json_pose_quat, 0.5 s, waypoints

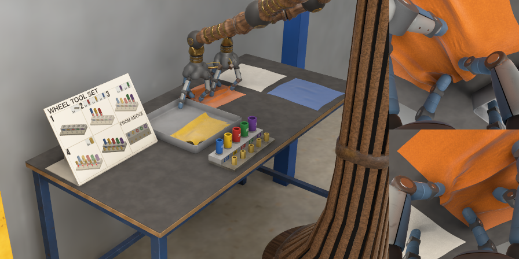R 741 -215 17, 0 0 -100, 100 5 0, 51, tips 0 -34 177, 121 0 174, 0 36 177, -121 0 174. L 771 -24 18, 0 0 -100, -100 -5 0, 26, tips 0 24 177, 122 0 174, 0 -22 176, -122 0 175. Base. Camera -778 1902 1166, 56 -69 -47, -78 -63 0
{"right": {"position": [0.741, -0.215, 0.017], "rotation": [0.000, 0.688, 0.725, -0.003], "gripper": 0.051, "thumb": [0.000, -0.034, 0.177], "index": [0.121, 0.000, 0.174], "middle": [0.000, 0.036, 0.177], "ring": [-0.121, 0.000, 0.174]}, "left": {"position": [0.771, -0.024, 0.018], "rotation": [0.001, 0.724, -0.690, 0.002], "gripper": 0.026, "thumb": [0.000, 0.024, 0.177], "index": [0.122, 0.000, 0.174], "middle": [0.000, -0.022, 0.176], "ring": [-0.122, 0.000, 0.175]}, "base": [0.000, 0.000, 0.000]}

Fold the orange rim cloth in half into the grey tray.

{"right": {"gripper": 0.040, "thumb": [0.000, -0.029, 0.177], "index": [0.122, 0.000, 0.174], "middle": [0.000, 0.030, 0.176]}, "left": {"gripper": 0.019, "thumb": [0.000, 0.020, 0.177], "index": [0.121, 0.000, 0.175], "middle": [0.000, -0.018, 0.176], "ring": [-0.121, 0.000, 0.175]}}
